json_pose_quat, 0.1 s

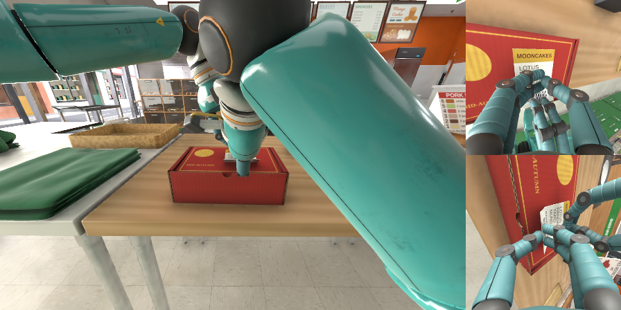R 495 -19 102, 70 -2 -72, 72 -2 70, 0, tips 0 -7 145, 12 5 146, -12 6 146. L 559 -16 119, 5 -43 -90, 0 -90 43, 0, tips 0 4 145, 12 -6 146, -12 -4 146. Base. Head 0 22. Camera 200 0 229, 93 0 -37, 0 -100 0
{"right": {"position": [0.495, -0.019, 0.102], "rotation": [0.270, 0.666, 0.645, 0.260], "gripper": 0.000, "thumb": [0.000, -0.007, 0.145], "index": [0.012, 0.005, 0.146], "middle": [-0.012, 0.006, 0.146]}, "left": {"position": [0.559, -0.016, 0.119], "rotation": [0.219, 0.976, 0.008, 0.023], "gripper": 0.000, "thumb": [0.000, 0.004, 0.145], "index": [0.012, -0.006, 0.146], "middle": [-0.012, -0.004, 0.146]}, "base": [0.000, 0.000, 0.000], "head": [0.001, 0.385]}

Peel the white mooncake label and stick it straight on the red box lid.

{"right": {"position": [0.497, -0.020, 0.100], "rotation": [0.271, 0.666, 0.645, 0.259], "thumb": [0.000, 0.005, 0.139], "index": [0.012, -0.004, 0.142], "middle": [-0.012, -0.002, 0.142]}, "left": {"position": [0.560, -0.016, 0.119], "gripper": 0.001, "thumb": [0.000, 0.002, 0.144], "index": [0.012, -0.005, 0.145], "middle": [-0.012, -0.002, 0.145]}, "head": [-0.001, 0.385]}
